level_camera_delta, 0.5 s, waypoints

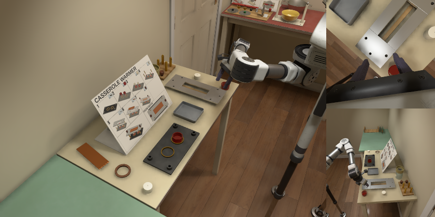R 310 933 1270, -37 92 -15, -37 1 93, 69. Base. Camera 1011, -1 66 75, 100 1 0

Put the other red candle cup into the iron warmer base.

R537517552500501500500
